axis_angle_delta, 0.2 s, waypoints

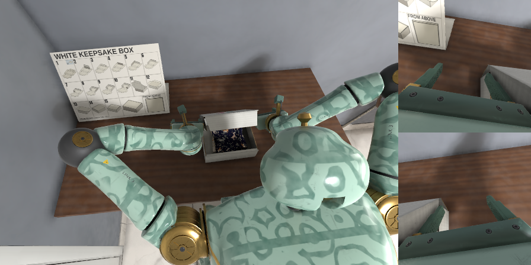R 559 -111 76, 77 -3 -63, 4 -100 9, 96. L 558 206 77, 76 2 -65, -5 -99 -9, 96. Base. Camera 108 194 764, 50 -4 -87, -13 -99 -2

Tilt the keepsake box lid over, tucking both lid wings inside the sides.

right position: 0.0 0.4 -0.1; rotation: -0.10 0.03 0.99 0.9; gripper: 9.8
left position: 0.0 -0.3 -0.1; rotation: 0.01 0.02 -1.00 0.9; gripper: 9.8
